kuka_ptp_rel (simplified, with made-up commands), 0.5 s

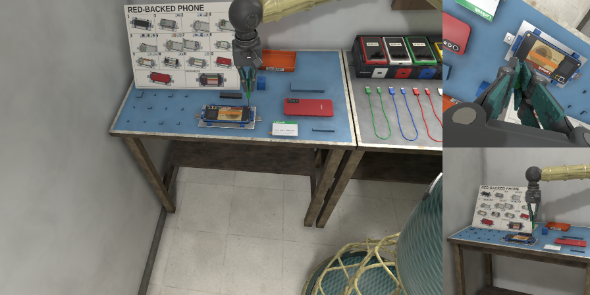R joints 93 38 86 102 92 88 -73, 744 -102 959, 0 -1 -100, 68 73 -1, 6. Torso joints 642. Base. Camera 271 425 1585, 46 -37 -81, -72 -69 -9

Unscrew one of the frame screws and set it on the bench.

PTP_REL {A1 0.43, A2 0.01, A3 0.45, A4 -0.03, A5 0.55, A6 0.87, A7 -55.45}
GRIP(0.0)
SET_torso({t1 -9.0})
